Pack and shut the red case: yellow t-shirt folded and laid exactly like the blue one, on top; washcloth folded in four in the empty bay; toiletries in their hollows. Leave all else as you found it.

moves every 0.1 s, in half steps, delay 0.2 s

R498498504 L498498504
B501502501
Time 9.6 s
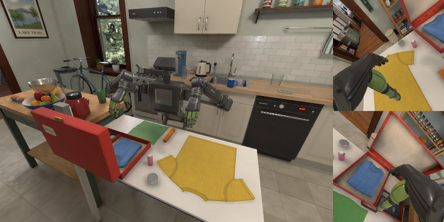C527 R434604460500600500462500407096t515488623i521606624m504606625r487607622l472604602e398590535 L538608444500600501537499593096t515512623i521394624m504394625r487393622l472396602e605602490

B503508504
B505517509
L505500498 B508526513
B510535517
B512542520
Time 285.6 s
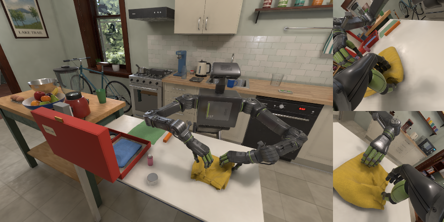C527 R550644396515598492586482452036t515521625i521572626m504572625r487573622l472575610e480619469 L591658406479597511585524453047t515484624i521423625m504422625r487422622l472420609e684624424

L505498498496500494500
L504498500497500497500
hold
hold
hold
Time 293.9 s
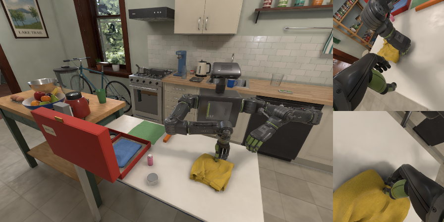C527 R579662419476587457543549576001t515534625i521552626m504550626r487549621l472555610e513616441 L624632415500600500595500531047t515484624i521423625m504422625r487422622l472420609e715602446

R496500500497500501500t506544476i497476488m501487493
R497500501t507548472i498473486m501485492
hold
hold
Ri497473486
Rt506548471i497472485m500485491
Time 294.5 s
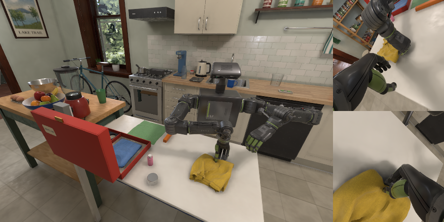C527 R578662418475586455542552575000t515536625i521551626m505549626r487547622l472549609e513615441 L624632415500600500595500531047t515484624i521423625m504422625r487422622l472420609e715602446

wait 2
R496490498503500499500
R495480498505500498500
R495474496505500498500
R495472496503500497500
R495472496503500497500
R493474495503500497500
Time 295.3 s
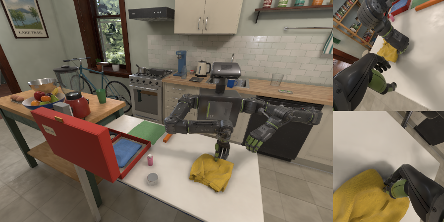C527 R578659418476587457542549576000t516536625i521551626m505549626r487547622l472549609e513614441 L624632415500600500595500531047t515484624i521423625m504422625r487422622l472420609e715602446

R495474496503500497500
R495472496505500498500
R495472496505500498500
R495474496503500497500
R495474496503500497500
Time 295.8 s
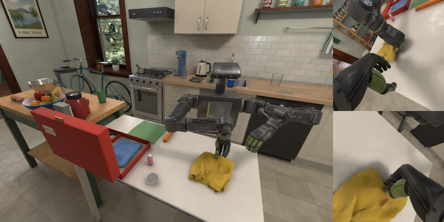C527 R577652416478589461544545578000t516536625i521551626m505549626r487547622l472549609e513611440 L624632415500600500595500531047t515484624i521423625m504422625r487422622l472420609e715602446

R495474496505500498500
R496484498
R497494501
hold
hold
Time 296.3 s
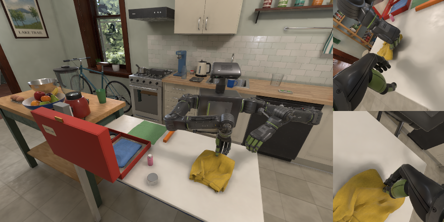C527 R576646415480591465544541580000t516536625i521551626m505549626r487547622l472549609e513609440 L624632415500600500595500531047t515484624i521423625m504422625r487422622l472420609e715602446

hold
R499496502
R499490502e497486501 L499490502
R499478502e497474501 L499476502e501474503
R499464502e497466501 L497462501e500466500
R498452504e500460500 L497452503e499464497
R499452502e500458500 L498454504e500460500
R499462502e500466500 L499462502e502464501
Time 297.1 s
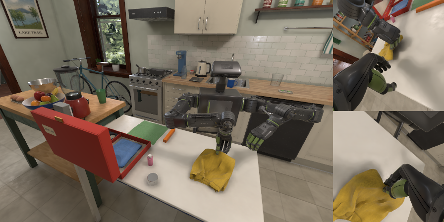C527 R576642415480591465544541580000t516536625i521551626m505549626r487547622l472549609e513604440 L624628415500600500595500531047t515484624i521423625m504422625r487422622l472420609e715597446

R498460504e500464500 L499460502e502462501
R498456504e497460501 L497458501e501458498
R497456501e497458501 L498456504e500458500
R497456501e500458500 L498454504e500460500
R499462502e500464500 L498460504e500464500
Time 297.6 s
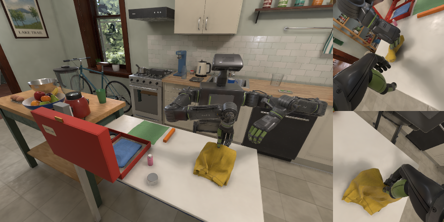C527 R576630415480591465544541580000t516536625i521551626m505549626r487547622l472549609e513593440 L624616415500600500595500531047t515484624i521423625m504422625r487422622l472420609e715586446

R498464504e500466500 L499464502e500466500
R498466504e500468500 L497468501e502466501
R499466502e500468500 L497466501e501466498
R499470502e497466501 L498468504e502466501
R499480502e497476501 L498480504e504476502
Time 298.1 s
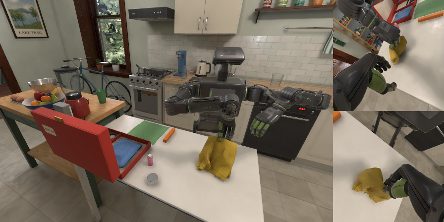C527 R576620415480591465544541580000t516536625i521551626m505549626r487547622l472549609e513583440 L624606415500600500595500531047t515484624i521423625m504422625r487422622l472420609e715576446

hold
hold
hold
hold
hold
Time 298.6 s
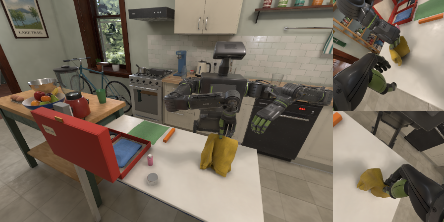C527 R576616415480591465544541580000t516536625i521551626m505549626r487547622l472549609e513578440 L624602415500600500595500531047t515484624i521423625m504422625r487422622l472420609e715571446

hold
hold
hold
R495484498504502495500
R491472492510506491500e494482504 Le498498499
R490468489511508490500e491468505
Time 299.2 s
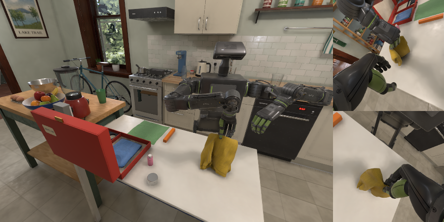C527 R576616415480592465545540580000t516536625i521551626m505549626r487547622l472549609e513578440 L624602415500600500595500531047t515484624i521423625m504422625r487422622l472420609e715571446

R490468489511508490500
R490468489511508490500
R489470491510506491500
R489470491510506491500
R491470490513508490500
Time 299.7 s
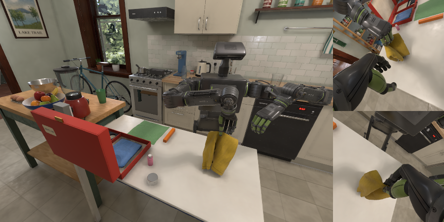C527 R574608411487596477554527580000t516536625i521551626m505549626r487547622l472549609e511573441 L624602415500600500595500531047t515484624i521423625m504422625r487422622l472420609e715571446

R491470490513508490500
R491470492510506491500e502482501
R493480495e498482504
hold
hold
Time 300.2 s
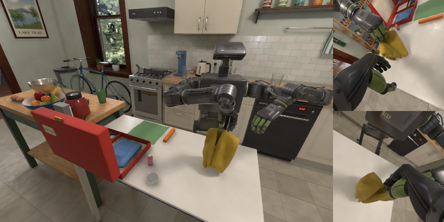C527 R572601409494599488560514579000t515536625i522551626m505549626r487547622l472549609e512571441 L624602415500600500595500531047t515484624i521423625m504422625r487422622l472420609e715571446

hold
hold
hold
hold
hold
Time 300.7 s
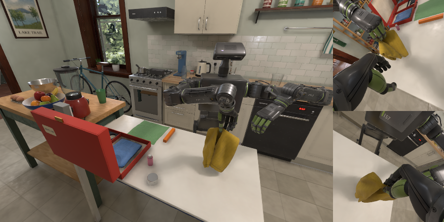C527 R572601408494599487560514579000t515536625i522551626m505549626r487547622l472549609e512570441 L624602415500600500595500531047t515484624i521423625m504422625r487422622l472420609e715571446

hold
hold
hold
hold
hold
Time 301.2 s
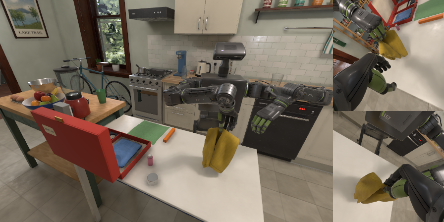C527 R572601409494599487560514579000t515536625i522551626m505549626r487547622l472549609e512570441 L624602415500600500595500531047t515484624i521423625m504422625r487422622l472420609e715571446

hold
hold
hold
hold
hold
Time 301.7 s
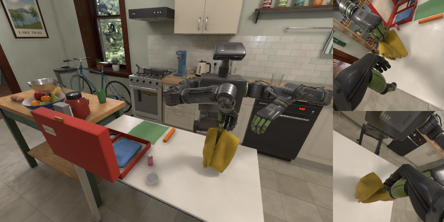C527 R572601409494599487560514579000t515536625i522551626m505549626r487547622l472549609e512570441 L624602415500600500595500531047t515484624i521423625m504422625r487422622l472420609e715571446

hold
hold
hold
hold
R497496501500514496500
R496496500497528492500
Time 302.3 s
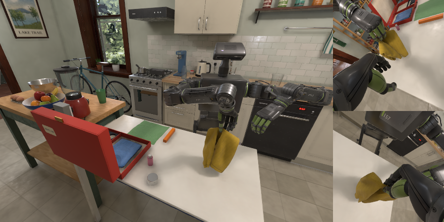C527 R572601409494599487560514579000t515536625i522551626m505549626r487547622l472549609e512570441 L624602415500600500595500531047t515484624i521423625m504422625r487422622l472420609e715571446

R494496499497532492500
R494494499498532495500
R495494496498532495500
R494496493498532495500
R493496495500532496500
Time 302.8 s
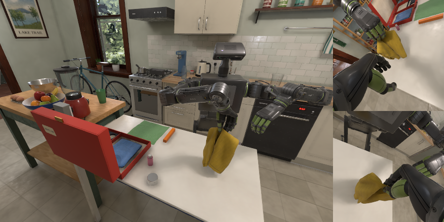C527 R571600408495599487578512561000t515536625i522551626m505549626r487547622l472549609e506571444 L624602415500600500595500531047t515484624i521423625m504422625r487422622l472420609e715571446

R492494494498532495500e476494516
R492494492498532495500
R492494492498532495500
R491496492497532497500
R491496490497532497500
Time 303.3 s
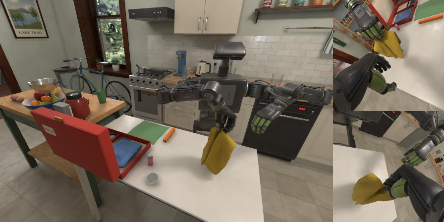C527 R570600405495599487593509535000t515536625i522551626m505549626r487547622l472549609e500571448 L624602415500600500595500531047t515484624i521423625m504422625r487422622l472420609e715571446

R491496490498532495500
R490496489498530495500
R490494487498530495500
R490494487498532495500
R490496487498532495500e485488515
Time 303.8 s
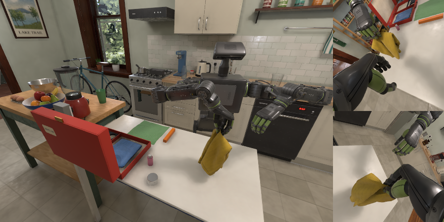C527 R568599401495599486600506506000t515537625i522551626m505550626r487547622l472549609e494572452 L624602415500600500595500531047t515484624i521423625m504422625r487422622l472420609e715571446

R489496486499532497500e488488512
R489496486499532497500
R489496484498532495500
R488496484498532495500
R488496484498532495500
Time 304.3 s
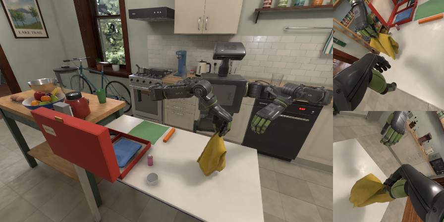C527 R565599397495599487597502475000t515537625i522551626m505550626r487547622l472549609e491570455 L624602415500600500595500531047t515484624i521423625m504422625r487422622l472420609e715571446

R488496484497532497500
R488496484497532497500
R488496484498532495500
R486498483498532495500
R486496481497530497500
